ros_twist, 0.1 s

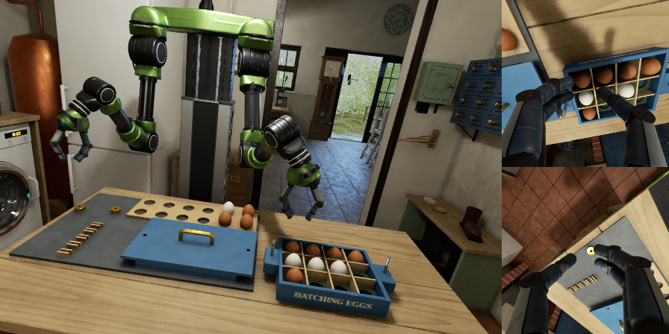R 467 -303 180, 11 -8 -99, -82 56 -14, 25, tips 0 -22 145, 12 20 146, -12 20 146. L 560 444 144, 3 7 -100, 26 96 8, 34, tips 0 26 145, 12 -26 147, -12 -25 147. Base. Camera 1275 336 501, -95 -6 -32, -10 99 12

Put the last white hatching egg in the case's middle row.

right_twist: {linear: {x: 0.000, y: 0.000, z: 0.000}, angular: {x: 0.00, y: 0.00, z: 0.00}}
right_gripper: {position: 0.025}
right_thumb: {thumb_x: 0.000, thumb_y: 0.000, thumb_z: 0.000}
right_index: {index_x: 0.000, index_y: 0.000, index_z: 0.000}
right_middle: {middle_x: 0.000, middle_y: 0.000, middle_z: 0.000}
left_twist: {linear: {x: -0.162, y: -0.220, z: -0.001}, angular: {x: 0.02, y: 0.01, z: -0.52}}
left_gripper: {position: 0.035}
left_thumb: {thumb_x: 0.000, thumb_y: 0.000, thumb_z: 0.000}
left_index: {index_x: 0.000, index_y: 0.000, index_z: 0.000}
left_middle: {middle_x: 0.000, middle_y: 0.000, middle_z: 0.000}
cmd_vel: {linear: {x: 0.000, y: 0.000}, angular: {z: 0.00}}
